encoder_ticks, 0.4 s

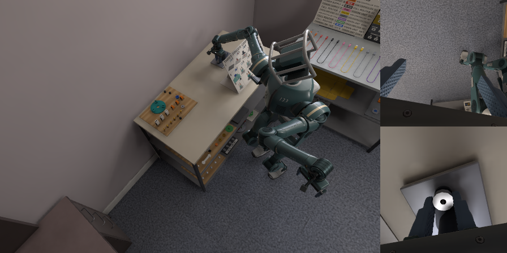R joints 79 117 -113 68 -71 63 -70, 64 -740 44, -1 2 -100, 26 -96 -2, 28. L joints 104 -7 63 101 69 115 79, 314 475 379, 0 0 -100, 0 -100 0, 110. Torso joints 377. Base. Camera 800 590 1548, -13 -51 -85, -87 47 -15
2945,3376,760,2818,1243,2767,1249,28,3228,1965,2762,3196,2837,3354,2942,110,377,0,0,2048

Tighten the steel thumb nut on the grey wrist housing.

2890,3365,763,2819,1290,2734,1780,43,3226,1963,2762,3197,2838,3353,2942,110,378,0,0,2048
